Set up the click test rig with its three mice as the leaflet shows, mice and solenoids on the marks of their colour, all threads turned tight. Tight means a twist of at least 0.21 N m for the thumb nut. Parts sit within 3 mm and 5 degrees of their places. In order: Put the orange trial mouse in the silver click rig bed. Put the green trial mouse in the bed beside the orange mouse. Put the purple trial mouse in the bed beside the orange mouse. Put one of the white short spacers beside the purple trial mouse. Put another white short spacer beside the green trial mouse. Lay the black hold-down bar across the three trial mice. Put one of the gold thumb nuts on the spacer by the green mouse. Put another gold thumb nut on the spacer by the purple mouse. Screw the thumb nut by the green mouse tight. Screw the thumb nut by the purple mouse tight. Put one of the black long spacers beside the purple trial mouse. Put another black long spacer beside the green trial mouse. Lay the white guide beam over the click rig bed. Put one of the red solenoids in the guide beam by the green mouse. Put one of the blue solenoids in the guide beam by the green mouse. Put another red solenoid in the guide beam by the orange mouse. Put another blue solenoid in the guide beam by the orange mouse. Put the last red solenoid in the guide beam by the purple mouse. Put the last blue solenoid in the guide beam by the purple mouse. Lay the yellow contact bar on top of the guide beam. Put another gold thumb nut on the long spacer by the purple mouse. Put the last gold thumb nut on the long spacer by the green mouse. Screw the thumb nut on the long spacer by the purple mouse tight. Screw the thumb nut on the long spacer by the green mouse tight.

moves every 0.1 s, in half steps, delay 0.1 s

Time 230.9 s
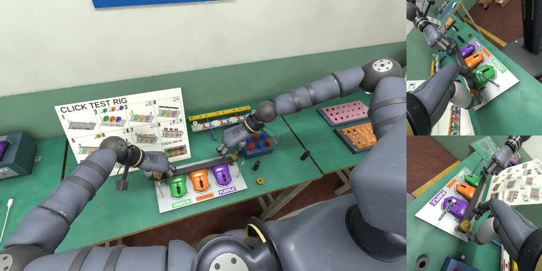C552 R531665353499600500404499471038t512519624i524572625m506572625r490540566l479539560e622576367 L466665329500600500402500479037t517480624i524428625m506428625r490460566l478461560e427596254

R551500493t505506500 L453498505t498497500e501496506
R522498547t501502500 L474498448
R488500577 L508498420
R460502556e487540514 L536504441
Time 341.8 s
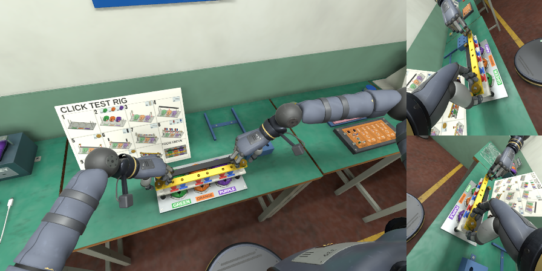C552 R540650338500600500404500471036t515521624i524572626m506572625r490540566l478539560e640585349 L467651316500600500415500448035t515478625i524428625m506428625r490460566l479461560e434598229

L502500499500462500500
L502500499500464500500
L500500500500464500500
L500500500500462500500
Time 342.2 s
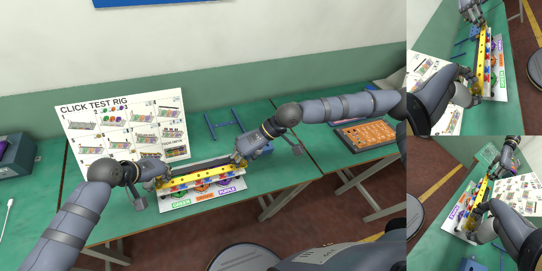C552 R540650338500600500404500471036t515521624i524572626m506572625r490540566l478539560e640586349 L468651316500600500435500424035t515478625i524428625m506428625r490460566l479461560e435599221

L500500500500462500500
L500500500500464500500
L500500500500464500500
L500500500500462500500
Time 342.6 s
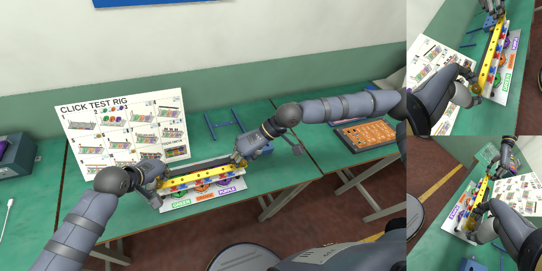C552 R540650338500600500404500471036t515521624i524572626m506572625r490540566l478539560e640586349 L467651316500600500455500411035t515478625i524428625m506428625r490460566l479461560e435599218

L502500499500462500500
Rt500504500i500495500m500496500 L502500499500462500500t500496500i500504500m500504500
R500502500t500505500i500494500 L500500500500462500500t500495500i500505500
R500506500i500494500m500496500 L500500500500466500500t500495500i500505500m500504500
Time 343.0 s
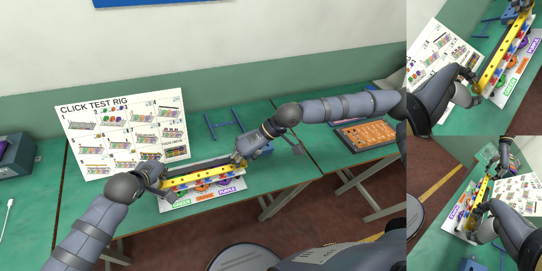C552 R540650338500600500404500471035t515522624i524571626m506572625r490540566l478539560e640585349 L468651316500600500482500402034t515478625i524429625m506429625r490460566l479461560e435599217

Rt500504500i500494500m500496500 L500498500500478500500t500495500i500505500m500505500
Rt500504500i500494500m500496500 Lt500495500i500505500
Rt500504500i500499499m500496500 Lt500495500i500505500m500505500
Rt500499500i499500499m500495500 Lt500501500i499500500m500505500
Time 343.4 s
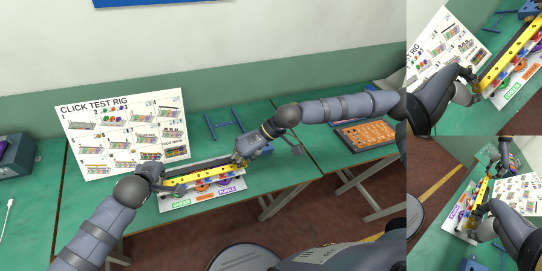C552 R540651338500600500404500471023t515527624i524564626m506566625r490540566l478539560e639586349 L467651316500600500499500400022t515472625i524435626m506435625r490460566l479461560e435599217

Rt500501500i499496499m501500500 Lt500497499i499502499m500501500
Rt501512497i499490498m500496498r500500498l500500499 Lt501486496i499507498m500504498r500500499l500500499
Rt502522493i498486497m499491496r500500497l501500497 Lt502475492i499512497m499509496r500500497l500500497
R501500502500502500500t503528489i497484494m499487494 L502500499500502500500t502477493l501500497
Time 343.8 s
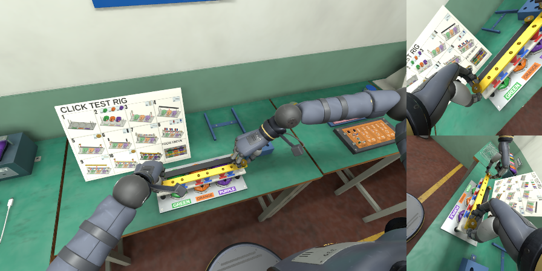C552 R539651338500600500404500471020t516528624i524563626m506564625r490540565l478539559e639586349 L467651316500600500499500400020t515471624i524435625m506437625r490460565l479461559e435599217

R501500502500514500500t502527490r500500497l501501497 L501500502500514500500i498512496m500509496r500500497
R501500502502528499500t502527490i497483494m500487495r500500497l501501497 L501500502500528500500t502478492i498513496r500500497l501499497
R501500502502536499500t503528489r500500497 L501500502500534500500t502477492
R501500502500538500500r500500497l500500498e492456490 L503500501500536500500t502475491i498514496m500509496r500500497l500500498
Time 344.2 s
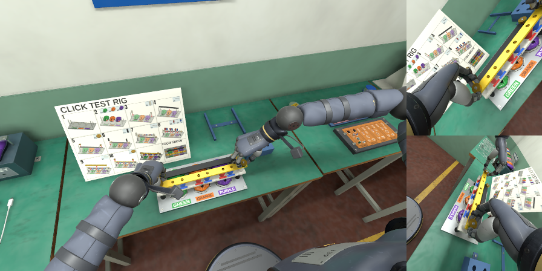C552 R540651338501600500401501484018t514530624i524562625m506564625r490540562l479540555e640581348 L467651316500600500485500401018t516470624i524435626m506438625r490460561l479460555e435599217

R502500504500538500500 L503500501500536500500t502473490i497515495m499510496r500499497l500500498
R502502504500538500500m499486494r500501497l500500498 L503502501500536500500t501471488i497517494m499512495l500500498
R502502504500538500500 L503502501500534500500r500499497l500499498
R502502504500538500500 L503500501500534500500m500511495
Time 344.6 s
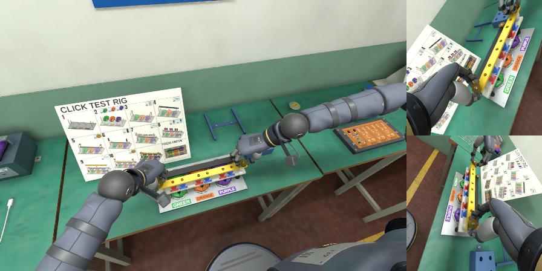C552 R539651337500600500401500511018t512530624i524561625m507564625r490541558l479540553e638575346 L467651316500600500460501408018t517469624i524435626m505438625r490459558l479460553e435599218

R502502504502538499500t508528489r499501498l500501499 L503502501500536500500
R502502504501538497500e485496502 L503502501500536500500r499499499l500499499
R502502504499538498500 L503500501498536501500
R502502504500538500500 L503502501498536501500
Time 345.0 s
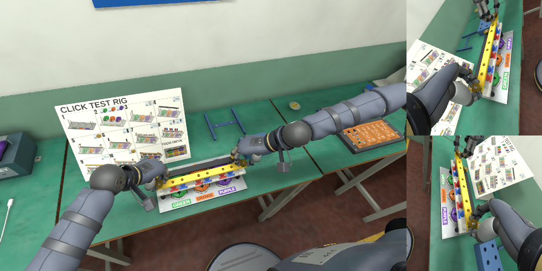C552 R539651337500600500406500534018t513530624i524561625m507565625r490542557l479541552e636574347 L467651316501600501441501419017t518469624i524436626m505438625r490459557l478459552e435599220

R503502505500538500500t508529489r500502499l500501499e491506505 L503502501500536500500t497472489r500499499e497492524
R503502505502538499500 L504502500500536500500
R502502504502538499500e470496503 L504502500498536501500t494472489i497517494m501509496
R502502504500540500500 L504502500498536501500
